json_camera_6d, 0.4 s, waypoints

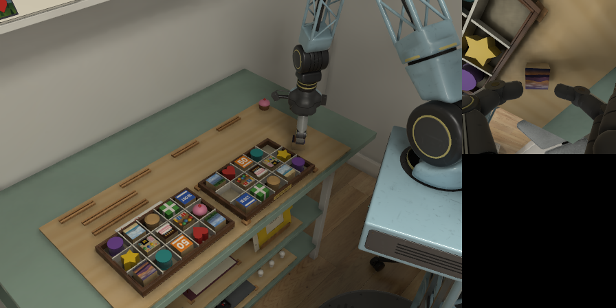R 223 -68 1557, -1 75 66, 14 -65 74, 45, tips 0 -35 158, 30 123 159, 0 33 160, -30 124 157. Base. Camera 987, 2 -78 -63
{"arm": {"position": [0.223, -0.068, 1.557], "rotation": [-0.990, -0.104, 0.099, 0.143, -0.652, 0.745], "gripper": 0.045, "thumb": [0.000, -0.035, 0.158], "index": [0.030, 0.123, 0.159], "middle": [0.000, 0.033, 0.160], "ring": [-0.030, 0.124, 0.157]}, "base": [0.000, 0.000, 0.000]}

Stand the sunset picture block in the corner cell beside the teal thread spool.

{"arm": {"position": [0.221, -0.048, 1.572], "rotation": [-0.990, -0.102, 0.098, 0.142, -0.653, 0.744], "gripper": 0.045, "thumb": [0.000, -0.036, 0.158], "index": [0.030, 0.125, 0.157], "middle": [0.000, 0.033, 0.160], "ring": [-0.030, 0.124, 0.157]}, "base": [0.000, 0.000, 0.000]}
